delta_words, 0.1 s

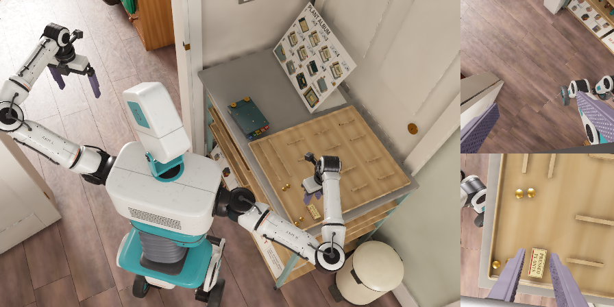R 373 1399 663, -1 100 1, 90 0 43, 41. L -498 1163 969, 0 100 0, 97 0 -26, 128. Base. Camera 1476, 4 85 52, 100 -4 0

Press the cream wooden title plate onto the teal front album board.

R right 15 down 15 near 24 cw 1 L right 0 B500500500
